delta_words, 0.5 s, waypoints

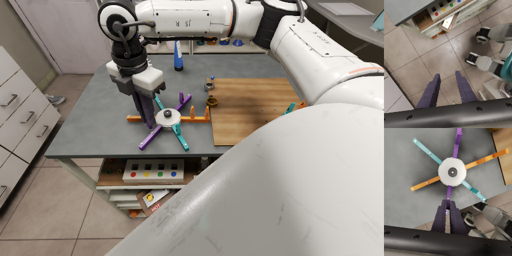R -127 366 338, 0 100 0, 86 0 -52, 10. L -328 276 17, 0 100 0, 95 0 -33, 40. Base. Head -42 50. Camera 453, 0 77 64, 100 0 0

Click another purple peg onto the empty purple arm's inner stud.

R down 30 near 1 tipaway 0 close 10 B500500500 E501500
